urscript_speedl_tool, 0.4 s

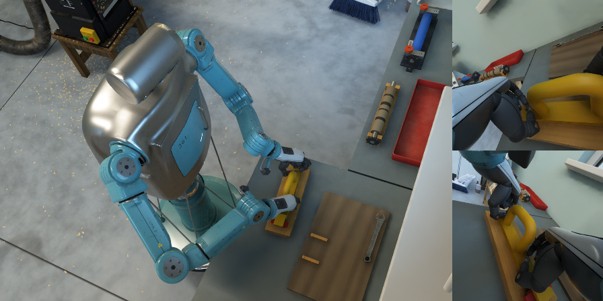R -37 1441 639, -1 98 18, 96 -4 28, 9, tips 18 29 106, 18 64 108, 7 43 69. L 11 1441 772, 7 98 -16, -97 3 -24, 9, tips 18 -30 106, 18 -64 108, 6 -43 73. Base. Camera 1473, -14 84 52, 99 16 0

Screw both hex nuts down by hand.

speedl(in_tool([0.000, 0.000, 0.000, 0.00, 0.00, 0.02]), a=5) # right
rq_move(252) # right
set_thumb([0.000, 0.012, 0.000]) # right
set_index([0.002, -0.012, -0.002]) # right
set_middle([0.000, 0.000, 0.006]) # right
speedl(in_tool([0.001, 0.000, 0.000, -0.02, 0.00, 0.09]), a=5) # left
rq_move(251) # left
set_thumb([0.000, -0.010, 0.000]) # left
set_index([0.003, 0.013, 0.000]) # left
set_middle([0.000, 0.000, 0.000]) # left
set_base([0.000, 0.000, 0.000])
